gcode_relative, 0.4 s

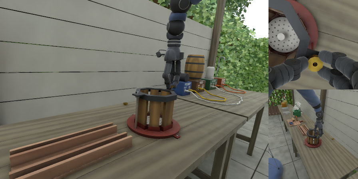R 432 -757 190, -2 -4 -100, -34 -94 4, 15, tips 0 -19 176, 15 18 177, -15 19 178. Base. Camera 409 -43 297, 27 -94 -20, -96 -29 6

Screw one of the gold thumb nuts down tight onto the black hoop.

G91 G1 X1.9 Y-1.8 Z-0.2 A-0.2 B-0.4 C-43.6 S0.1
